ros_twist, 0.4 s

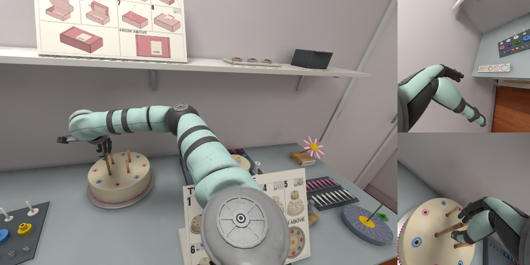R 598 -434 199, 0 -2 -100, 51 -86 2, 27, tips 13 19 105, 20 59 105, 6 59 105. L 408 365 508, 0 0 -100, -100 0 0, 81, tips 13 10 103, 18 -89 104, 3 -90 105. Base. Head -66 27. Camera 78 -84 616, 32 -81 -48, -91 -41 8

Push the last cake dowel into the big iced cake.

right_twist: {linear: {x: 0.000, y: 0.000, z: 0.056}, angular: {x: 0.00, y: 0.00, z: 0.00}}
right_gripper: {position: 0.027}
right_thumb: {thumb_x: 0.000, thumb_y: 0.000, thumb_z: 0.000}
right_index: {index_x: 0.000, index_y: 0.000, index_z: 0.000}
right_middle: {middle_x: 0.000, middle_y: 0.000, middle_z: 0.000}
left_twist: {linear: {x: 0.000, y: 0.000, z: 0.000}, angular: {x: 0.00, y: 0.00, z: 0.00}}
left_gripper: {position: 0.081}
left_thumb: {thumb_x: 0.000, thumb_y: 0.000, thumb_z: 0.000}
left_index: {index_x: 0.000, index_y: 0.000, index_z: 0.000}
left_middle: {middle_x: 0.000, middle_y: 0.000, middle_z: 0.000}
cmd_vel: {linear: {x: 0.000, y: 0.000}, angular: {z: 0.000}}
head: {pan: 0.00, tilt: 0.00}
